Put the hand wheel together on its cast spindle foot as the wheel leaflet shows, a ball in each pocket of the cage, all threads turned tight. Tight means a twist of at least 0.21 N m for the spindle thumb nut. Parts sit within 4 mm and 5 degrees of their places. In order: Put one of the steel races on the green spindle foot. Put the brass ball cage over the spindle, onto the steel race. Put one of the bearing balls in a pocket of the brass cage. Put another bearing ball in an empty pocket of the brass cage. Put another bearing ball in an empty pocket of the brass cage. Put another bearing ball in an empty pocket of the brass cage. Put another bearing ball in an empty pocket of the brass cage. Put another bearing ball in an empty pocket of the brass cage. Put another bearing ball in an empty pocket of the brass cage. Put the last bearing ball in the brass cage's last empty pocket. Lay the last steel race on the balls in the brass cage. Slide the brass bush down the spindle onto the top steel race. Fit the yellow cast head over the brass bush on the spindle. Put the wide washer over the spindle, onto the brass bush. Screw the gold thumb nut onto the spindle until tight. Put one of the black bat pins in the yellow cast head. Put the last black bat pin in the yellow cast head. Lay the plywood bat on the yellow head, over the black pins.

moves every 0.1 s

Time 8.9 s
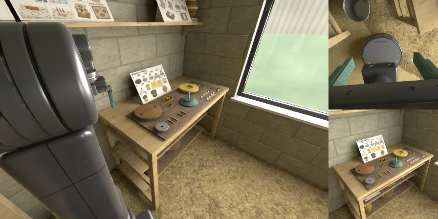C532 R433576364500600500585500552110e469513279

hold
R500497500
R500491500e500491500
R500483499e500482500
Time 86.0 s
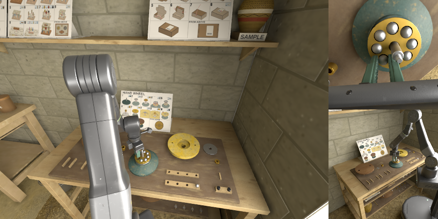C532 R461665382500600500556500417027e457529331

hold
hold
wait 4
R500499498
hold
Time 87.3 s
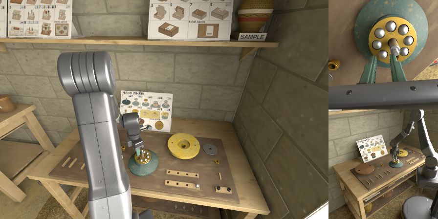C532 R461658382500600500557500418023e458526327

R503464498500494500500
R512472493500493500500
R523485488500492500503
R534495483500490500500
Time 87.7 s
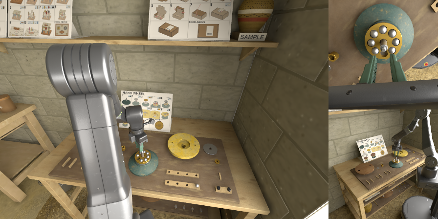C532 R468648379500600500566500425023e462521317

R543500480500488499505
R547504477500488499500
R547507477500488500500
R546510478500487500500
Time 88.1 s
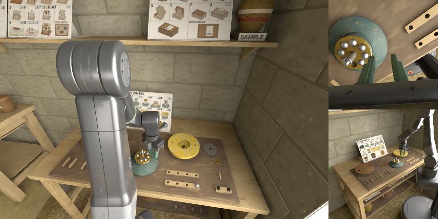C532 R488650369499600500579501438028e470520314

R546512478500487499503
R546513477500488499500
R546513478500488499500
R546514478500488499500
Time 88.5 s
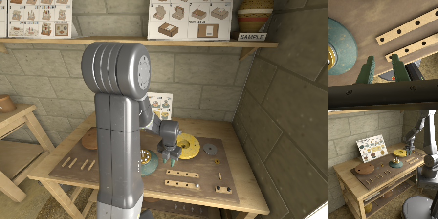C532 R508656360499600500589501454031e479521316

R546514478500488499500
R546513478500487499500
R546513478500487499500
R545513478500488499500
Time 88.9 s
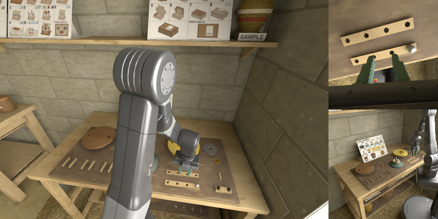C532 R528662351499600501596501472031e491523318

R543513479499489499500
R534510483499491499500
R524507489500493499500
R512504494
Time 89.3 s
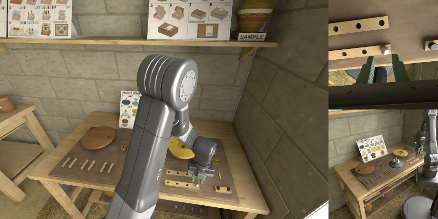C532 R541666344499600500599501484031e502527320

hold
hold
R499499500
hold
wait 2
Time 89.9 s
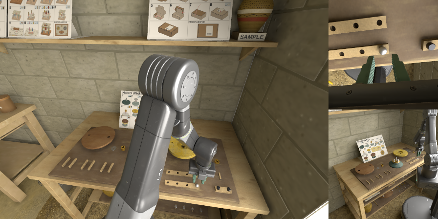C532 R542666344500600500599500484031e502527320

R498500501
hold
hold
hold
R500507499
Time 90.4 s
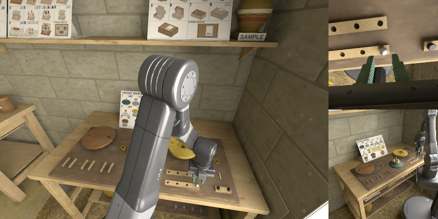C532 R541667345500600500599500484031e502527320

R500514499
R499519500
R499519500
R499515499
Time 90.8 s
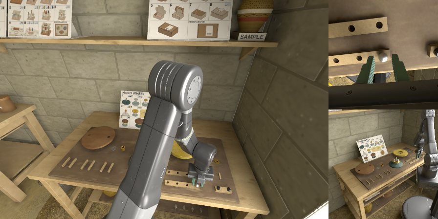C532 R541675344500600500599500484031e506532325

R499510499
hold
R499501500
R499500500500500499481
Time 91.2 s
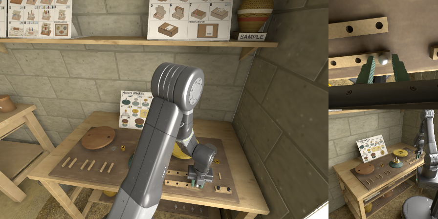C532 R541677345500600500599500484031e508533327

hold
R499499499500500500500
R500499499
hold
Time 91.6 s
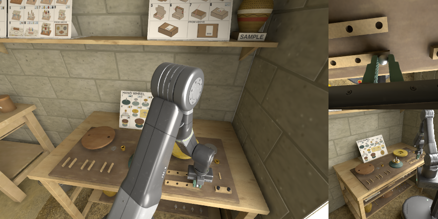C532 R541677344500600500599500484018e508533327

hold
R499500500500500500494
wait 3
R496490501500499500500
R490481503500497499500
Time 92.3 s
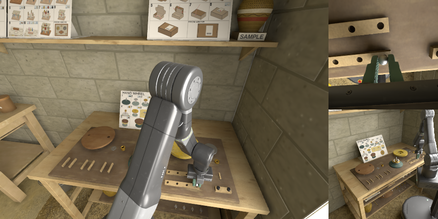C532 R540674345500600500599500485017e506532327

R476477508501493498500
R464479514501489498500
R456481517500487498500
R454483518500487498500
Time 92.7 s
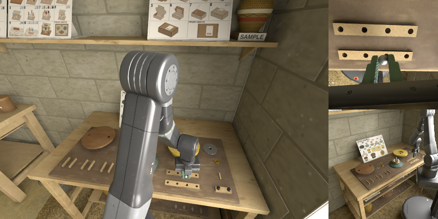C532 R525665351504600501600496501017e493525322

R453484518501486498500
R453485518501486498500
R453484518501487498500
R452484518501487498500
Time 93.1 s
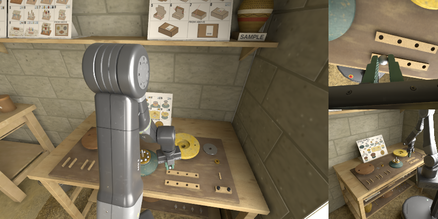C532 R504658359508600503597492521017e478521317

R452484519501486498500
R453484519501486498500
R453484519501487498500
R453485518500487498500
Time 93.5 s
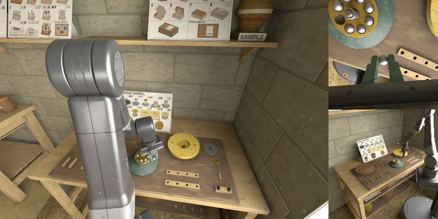C532 R484652367511599506590487541017e468519312

R452485519500486499500
R453486519501486499500
R459493516501488498500
R468504513501491499500
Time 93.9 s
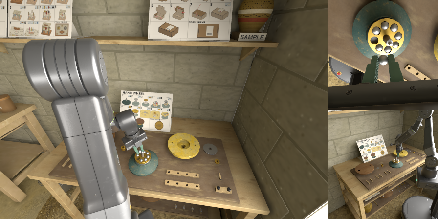C532 R465648375513599509581484557017e461519310

R481518508500494500500
R493527503
R499528501
R500524500
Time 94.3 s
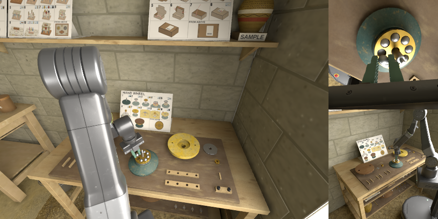C532 R462659376513599509579485560017e456523320

R500517499
R500512499
R500508499
R500504499500500500510
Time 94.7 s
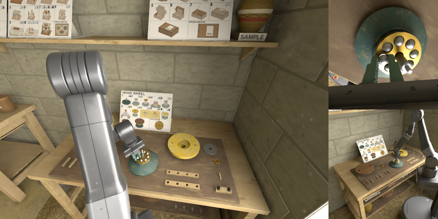C532 R462664376512599509579485560017e454526325

R500501499500500500506
hold
hold
hold
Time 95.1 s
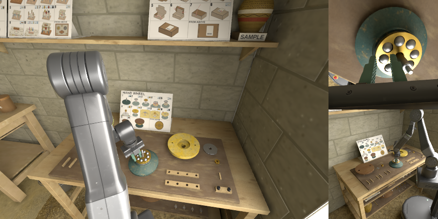C532 R462664376512599509579485560023e454526326

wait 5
R501500498
hold
R501499499
hold
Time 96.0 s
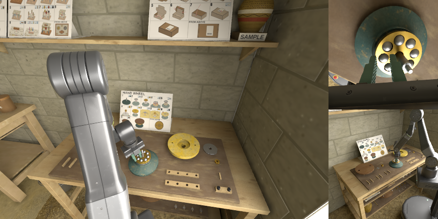C532 R462664376512599509579485560023e454526326

hold
R500487499
R500474499501501500506
R501464499501504500500
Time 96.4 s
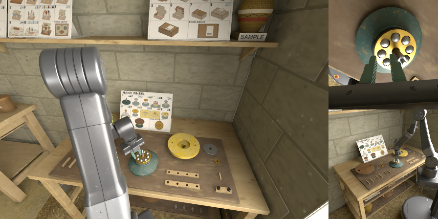C532 R462657376513599510579484559026e456523320

R504462500500507501516
R515472503500510501500
R528486506500512501513
R541495510500515502500
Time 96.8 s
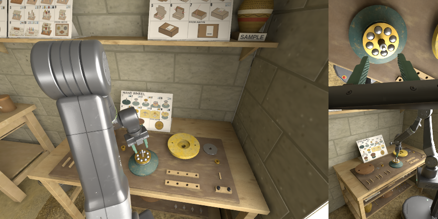C532 R471647378512599508588486545052e461519312

R550499513500517502513
R554501513500517502500
R554502513500517501513
R553505513500517501500
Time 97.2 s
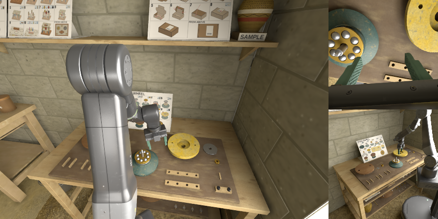C532 R494647384510599505597489521078e470522319

R553508513500517501513
R553509513500517502500
R553510513501517502513
R553511513501518501500
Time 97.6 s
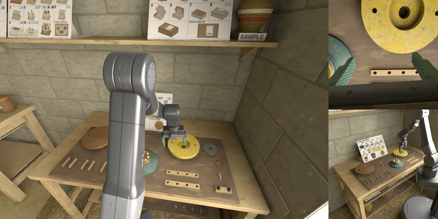C532 R517652390507600503600493495105e481527329

R552511513500518501506
R552510513500517501500
R552510513500517501500
R551510513501517502500
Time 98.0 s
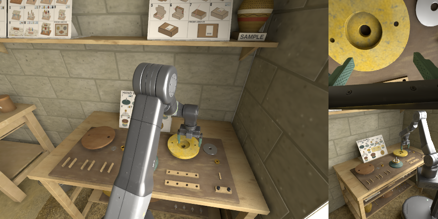C532 R540657397505600500595495469110e494536339

R551511513501517502500
R552511512500517501500
R552510513500517501500
R550510513501516501500
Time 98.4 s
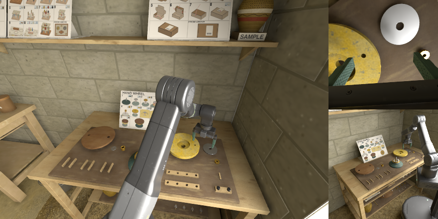C532 R563661403502600500584498446110e508547346

R547510512501515501500
R534511508500513501500
R520510505500509501500
R509506502501505500500
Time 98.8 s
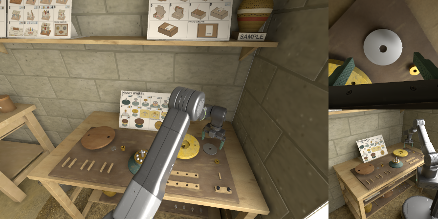C532 R576666406500600500574500432110e518559350

hold
hold
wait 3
R499499500
hold
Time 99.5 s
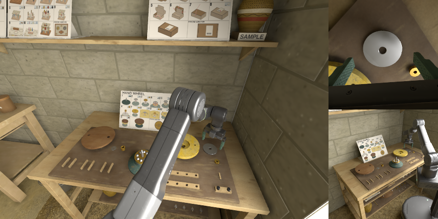C532 R576666406500600500573500432110e519559351

R499499500
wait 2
R498508499
R498518499
R498524500
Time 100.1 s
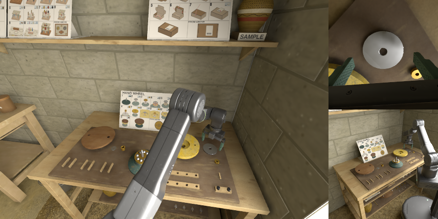C532 R576670406500600500573500432110e520561352

R499525500
R499520499
R499513499
hold
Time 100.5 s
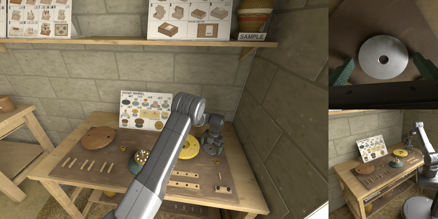C532 R575679406500600500573500432110e521565354

R500501499
R500499499500500500471
hold
hold
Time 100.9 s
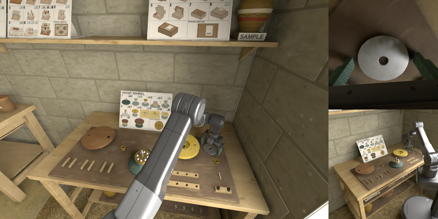C532 R575679406500600500573500432110e521566354

hold
hold
hold
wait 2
R499488499500499500500
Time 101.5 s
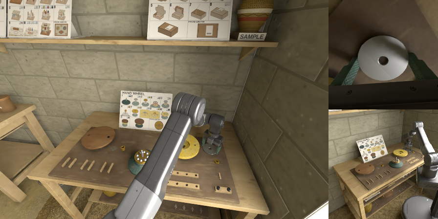C532 R575679406500600500573500432090e521566354

R498476499
R494468499500497500500
R488467497500495500500
R474474493500495500500
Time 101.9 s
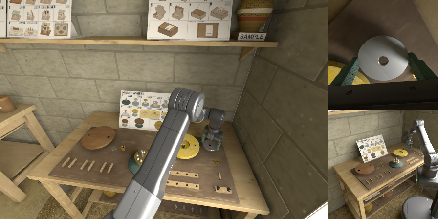C532 R573668406500600500576500435090e518558351

R460482490500495500500
R452487489500494500500
R449488488500494500500
R448488487500494500500
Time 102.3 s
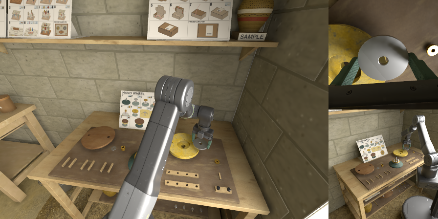C532 R554662401500600500581500442090e506546346

R448487487500493500500
R448487487500493501500
R448488487500494501500
R449488487500494500500
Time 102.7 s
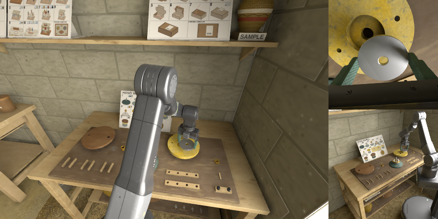C532 R531658396500600500587500450090e493536339

R448488487500494500500
R448488487500494500500
R449488487499493500500
R449487487499493501500
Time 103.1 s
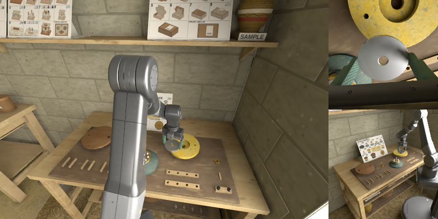C532 R509653390501600500591499459090e481529332

R448488487500494501500
R448488487500494500500
R448489487500494500500
R449493487500494501500
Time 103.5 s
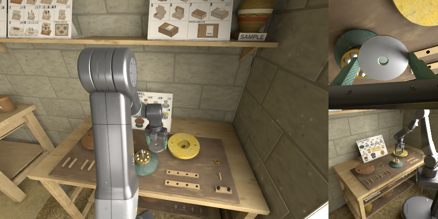C532 R486649385501600500595499468090e470523323

R451496488500494501500
R460498490500495501500
R472498493500496500500
R486499496
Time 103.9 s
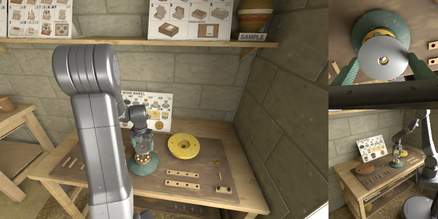C532 R469648381501600500597499475090e463522318

hold
hold
hold
hold
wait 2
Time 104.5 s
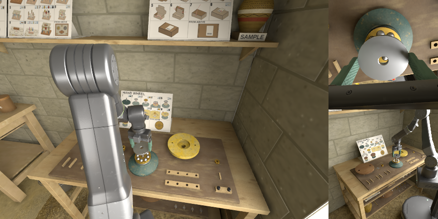C532 R468649381500600500597499475090e463522318

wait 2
R501504499
R501509500
R500511500
R500510499
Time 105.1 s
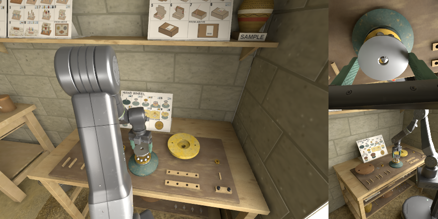C532 R469652381500600500597499475090e462523321

R500509499
R500510499
R500513499
R500516498
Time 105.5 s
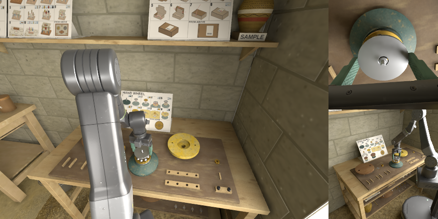C532 R469658381500600500597499475090e462525326

R500513499
R500510499500500500514
hold
hold
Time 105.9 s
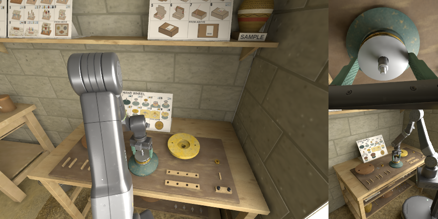C532 R469663381500600500597500475098e461527330

hold
hold
hold
R500488499
R499476499500500500486
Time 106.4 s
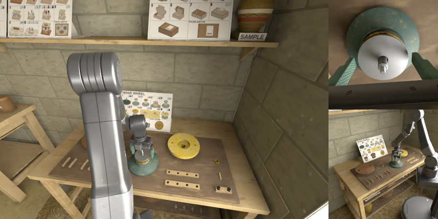C532 R469661381500600500597499475104e461526328

R497470500500498500500
R493471504500495500470
R481481513500494500500
R469493520500493500460
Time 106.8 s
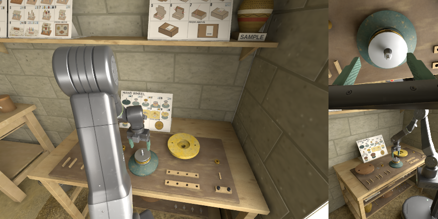C532 R465650384500600500598500481075e461523322

R461500526500493500500
R459503527500493501488
R461513526500492501500
R464524524501492500500
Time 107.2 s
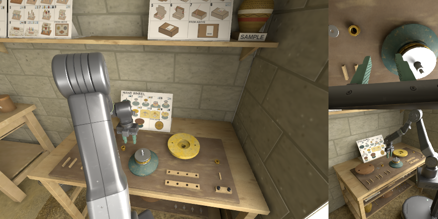C532 R448652395500600499600500492044e453528330

R466530523501493500500
R468530521500493501500
R474525517500494501500
R482518511501496501500
